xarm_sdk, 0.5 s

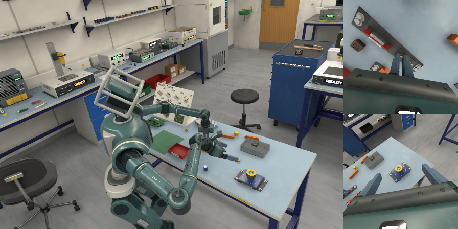R 536 -221 1072, 82 6 -57, 8 -100 0, 110. L 554 274 805, 0 -1 -100, 92 -39 1, 8. Base. Camera 159 -1143 1883, 10 86 -50, 98 -18 -12
right.set_servo_cartesian([536.1, -220.9, 1071.6, 179.7, -55.2, 4.7])
right.set_gripper_position(850)
left.set_servo_cartesian([554.2, 273.7, 805.2, 179.7, 0.3, 67.3])
left.set_gripper_position(61)
base.move(0.0, 0.0, 0.0)

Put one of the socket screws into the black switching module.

left.set_servo_cartesian([554.2, 273.7, 820.2, 179.7, 0.3, 67.3])
left.set_gripper_position(38)
base.move(-0.1, 0.0, 0.0)
